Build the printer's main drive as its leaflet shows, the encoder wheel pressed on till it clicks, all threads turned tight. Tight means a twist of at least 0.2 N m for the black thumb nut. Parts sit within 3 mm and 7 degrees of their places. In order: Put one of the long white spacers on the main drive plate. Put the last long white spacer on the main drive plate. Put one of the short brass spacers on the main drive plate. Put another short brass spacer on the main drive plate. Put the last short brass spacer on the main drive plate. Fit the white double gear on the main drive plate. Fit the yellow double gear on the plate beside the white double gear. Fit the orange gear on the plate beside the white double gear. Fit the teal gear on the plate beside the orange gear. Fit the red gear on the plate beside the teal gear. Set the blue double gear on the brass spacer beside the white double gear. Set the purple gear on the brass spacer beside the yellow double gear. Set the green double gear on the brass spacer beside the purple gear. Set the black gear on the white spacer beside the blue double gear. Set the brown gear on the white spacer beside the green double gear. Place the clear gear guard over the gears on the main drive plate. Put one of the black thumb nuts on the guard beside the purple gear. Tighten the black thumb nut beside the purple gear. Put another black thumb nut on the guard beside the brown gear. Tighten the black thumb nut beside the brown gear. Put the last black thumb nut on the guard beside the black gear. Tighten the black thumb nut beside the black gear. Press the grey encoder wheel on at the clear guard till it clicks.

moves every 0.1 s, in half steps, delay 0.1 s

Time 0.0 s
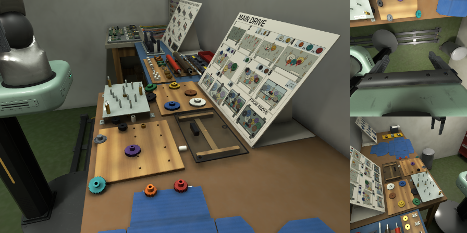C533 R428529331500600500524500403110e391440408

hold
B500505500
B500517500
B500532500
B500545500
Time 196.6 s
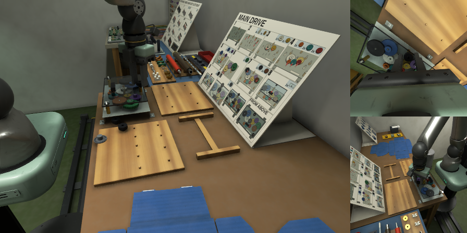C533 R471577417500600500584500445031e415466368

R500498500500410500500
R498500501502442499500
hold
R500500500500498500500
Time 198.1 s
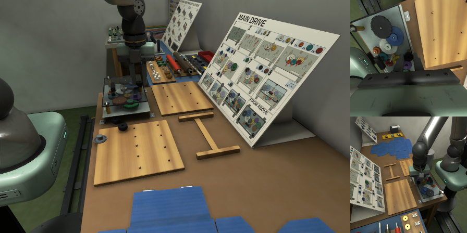C533 R471576417500600500600500506024e416466366

R500500500500586500500
R500500500500604500500
R500500500500606500500
R500500500500606500500
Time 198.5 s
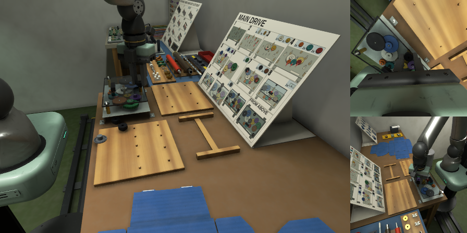C533 R470576417500600500588500453024e415466367

R500500500500608500500
R502500499500608500500
R502500499500608500500
R502500499500608500500
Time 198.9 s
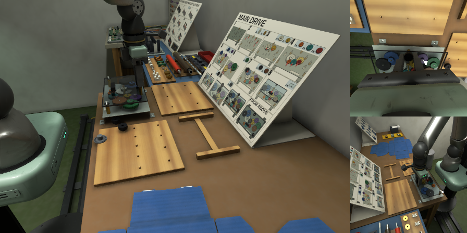C533 R470576417500600500526500403024e414465369

R500500500501610502500
R500500500501612502500
R500500500500612500500
R500500500500612500500
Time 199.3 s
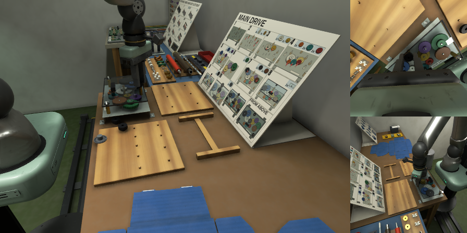C533 R471576417500600500448500414025e413465370

R500500500500612500500
R500500500500610500500
R500500500500602500500
R500500500500566500500
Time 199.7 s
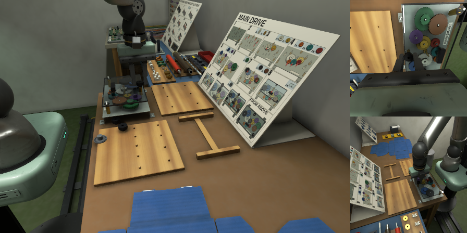C533 R471576417500600500402500479025e412465371

R500500500500524500500
hold
hold
R500500500500502500510
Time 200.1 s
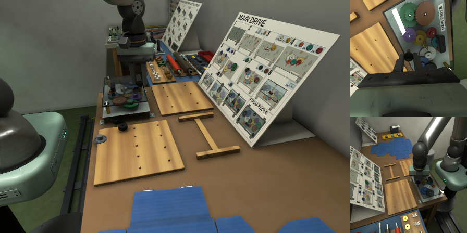C533 R471576417500600500400500507024e412465371

R500500500500502500508
hold
hold
hold
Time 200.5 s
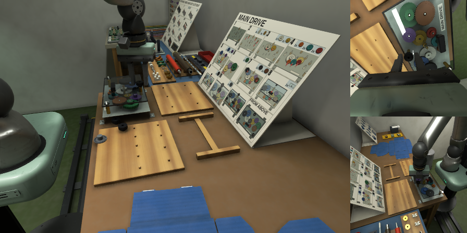C533 R471576417500600500400500508032e412465371

hold
R500490500
R500478500
R499466498
R499462498
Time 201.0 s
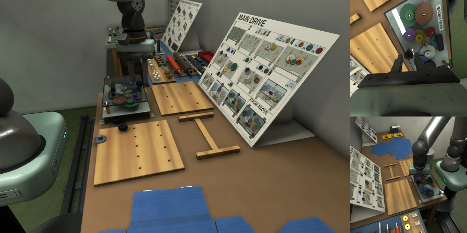C533 R471573417500600500400500508032e411465371

R500468500
R501478502
R500490500
hold
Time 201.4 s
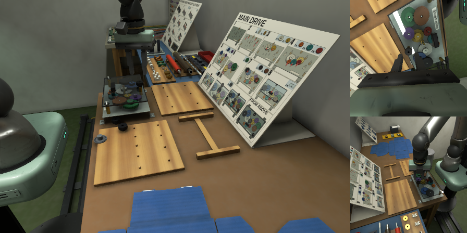C533 R470567417500600500400500508032e408464368

hold
B500497500
B500490500
B500479500
B500468499
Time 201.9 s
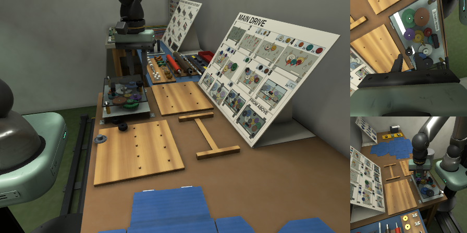C533 R471567415500600500400500508032e408464367

B500458499
B500449500
B500443500
B500438499
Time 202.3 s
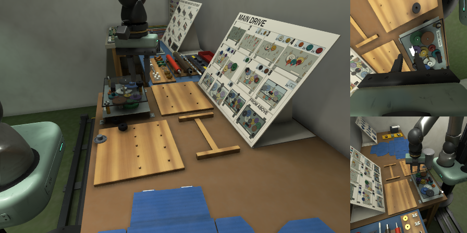C533 R475567398500600500400500509032e413464350

B500436499
B500435499
B500436499
B500439499
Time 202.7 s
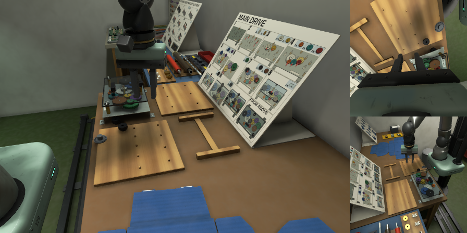C533 R482567370500600500400500509032e419464322

B500445499
B500452500
B500460500
B500469500
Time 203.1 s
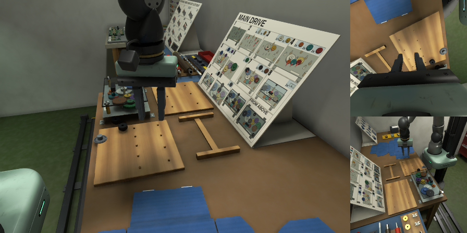C533 R489567346500600500400500509032e426464298

B500479499
B500490500
hold
hold
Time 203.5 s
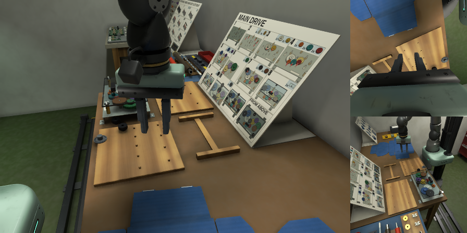C533 R491567336500600500400500509032e428464288

hold
hold
R497484504500492500500
R493468510500480500500
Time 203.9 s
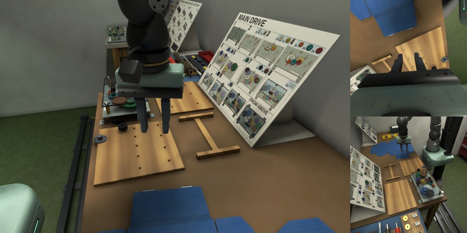C533 R491567336500600500400500509032e428464288

R482476522500452500500
R474496534500426500503
R468512541500412500500
R466522545500406500500
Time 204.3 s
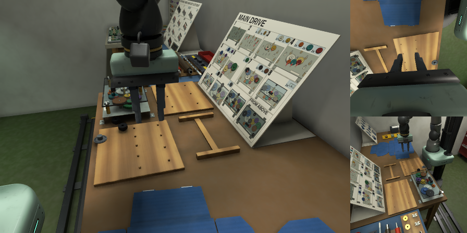C533 R487563341500600500403500474035e426464288

R466526545500404500500
R468526544500404500500
R466526545500404500500
R467526547500404500500
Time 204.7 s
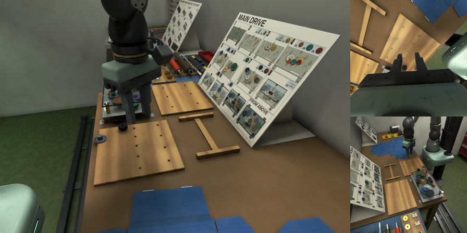C533 R480568350500600500446500416035e428465291

R466526545500404500500
R466526545502404499500
R466526545502404499500
R468526544500406500500
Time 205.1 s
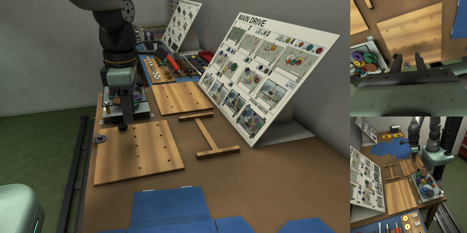C533 R472574361500600500517500401035e432466296

R469524543500410500500
R471522538500420500500
R480516527500440500500
R486510518500462500500
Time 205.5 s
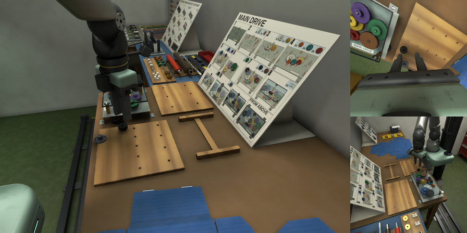C533 R466579369500600500570500429035e437469301

R494506507500482500500
hold
R500500500
hold
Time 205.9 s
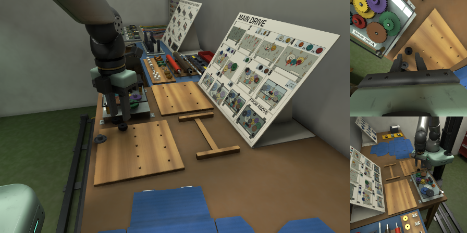C533 R463581372500600500586500448035e438470303

hold
R501512502
R501526502
R501534502
R501534502
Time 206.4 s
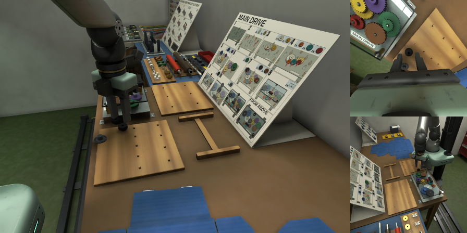C533 R463584372500600500586500448035e439470304

R501528502
R500520500
R500510500
R500504500
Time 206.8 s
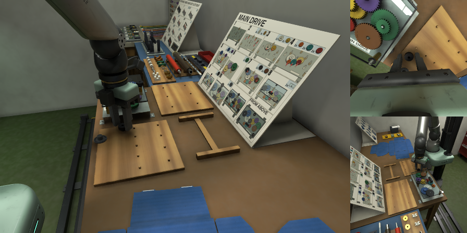C533 R464590373500600500586500448035e442472307

hold
R500500500500500500486
hold
hold
